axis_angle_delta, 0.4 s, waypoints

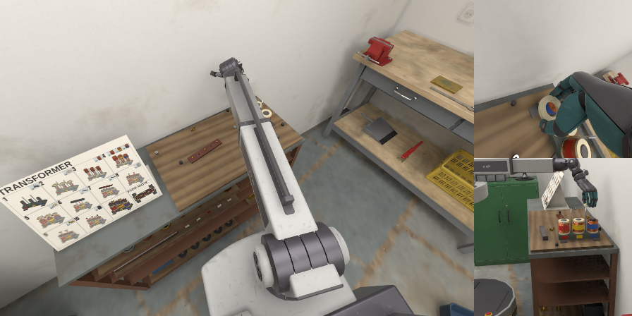R 838 -121 177, 1 1 -100, 76 -65 0, 51, tips 15 13 122, 21 78 123, 4 79 123, -13 72 119, -27 73 108. Base. Camera 22 148 837, 54 -18 -82, -32 -95 0

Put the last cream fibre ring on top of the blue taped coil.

position: 2.6 -7.6 2.0; rotation: -0.01 0.01 -1.00 24.9; gripper: 3.5; thumb: -0.1 0.5 -0.1; index: 0.0 -0.5 0.0; middle: 0.0 -0.5 -0.1; ring: 0.0 -0.1 0.0
base: 0.0 0.0 0.0
